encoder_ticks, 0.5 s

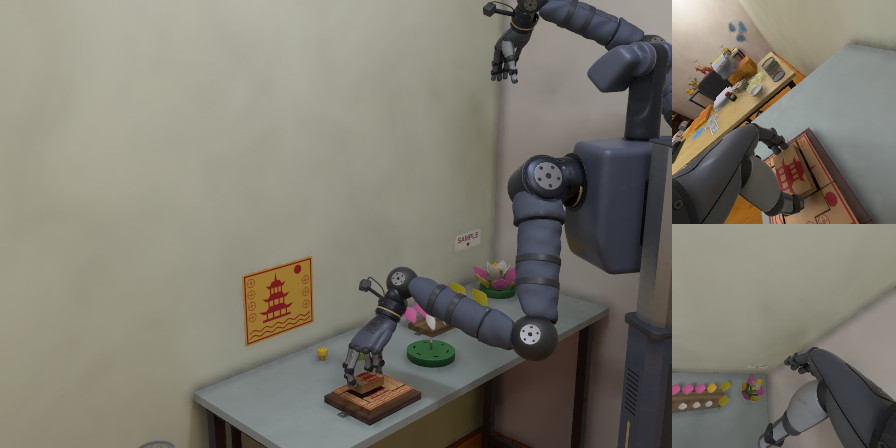R joints 144 -12 -88 50 -76 100 -117, 450 141 1380, 0 0 -100, 100 0 0, 96, tips 15 -12 123, 21 106 124, 4 106 125, -13 107 122, -28 104 102. L joints -31 9 57 118 -5 -95 73, 88 606 764, 0 0 -100, 52 -85 0, 65, tips 14 -4 125, 23 -84 126, 6 -85 125, -10 -42 56, -22 -42 51. Torso joints 679. Base. Camera -1357 952 1509, 95 -19 -26, -20 -98 -2
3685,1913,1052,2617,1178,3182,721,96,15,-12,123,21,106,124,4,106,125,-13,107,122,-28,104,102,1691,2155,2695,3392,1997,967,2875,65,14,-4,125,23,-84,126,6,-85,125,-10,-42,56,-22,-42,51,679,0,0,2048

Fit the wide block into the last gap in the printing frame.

3685,1913,1052,2617,1178,3182,721,96,15,-12,123,21,106,124,4,106,125,-13,107,122,-28,104,102,1697,2156,2697,3381,1992,967,2880,50,15,-22,125,23,-75,125,6,-76,124,-11,-43,56,-22,-42,51,679,0,0,2048
